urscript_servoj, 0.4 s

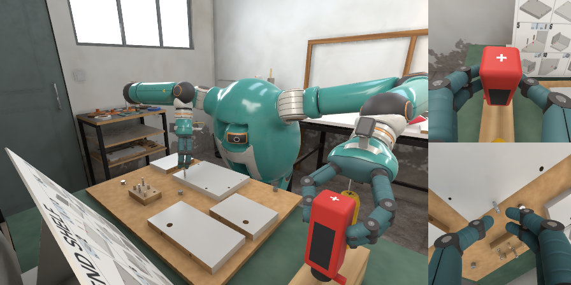R joints 118 45 -70 117 85 -86 38, 442 21 88, 25 15 -96, 46 85 25, 15, tips 0 -17 145, 12 16 147, -12 16 146. L joints 131 121 -107 107 -91 27 -75, 583 510 188, 87 -6 -50, -7 -100 0, 39, tips 0 29 146, 12 -27 147, -12 -27 147. Torso joints 390. Base. Camera 874 567 391, -69 -64 -32, -67 74 -3
servoj([2.0585, 0.7921, -1.2227, 2.0378, 1.4786, -1.4969, 0.6612]) # right
rq_move(224) # right
set_thumb([0.000, -0.017, 0.145]) # right
set_index([0.012, 0.016, 0.147]) # right
set_middle([-0.012, 0.016, 0.146]) # right
servoj([2.2845, 2.1038, -1.8708, 1.8595, -1.5963, 0.4779, -1.3087]) # left
rq_move(177) # left
set_thumb([0.000, 0.029, 0.146]) # left
set_index([0.012, -0.027, 0.147]) # left
set_middle([-0.012, -0.027, 0.147]) # left
set_torso([0.390])
set_base([0.000, 0.000, 0.0000])

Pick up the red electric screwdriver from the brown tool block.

set_middle([-0.012, 0.015, 0.146]) # right
rq_move(213) # left
set_thumb([0.000, -0.005, 0.131]) # left
set_index([0.012, -0.001, 0.137]) # left
set_middle([-0.012, -0.001, 0.137]) # left
